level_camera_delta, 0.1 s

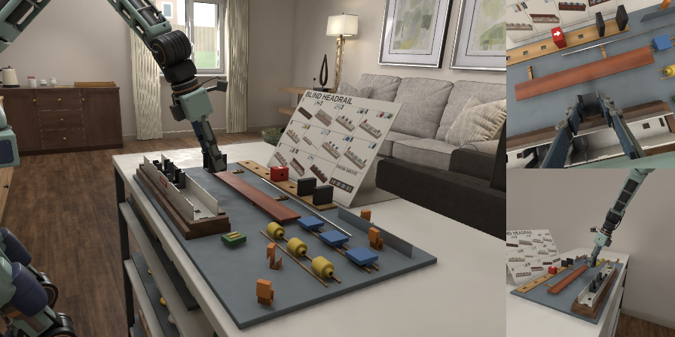R -92 249 912, 31 93 16, 47 0 -88, 39. Base. Camera 371, 1 28 96, 100 -2 0

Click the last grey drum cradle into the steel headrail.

R466495451500500501490 B500500500
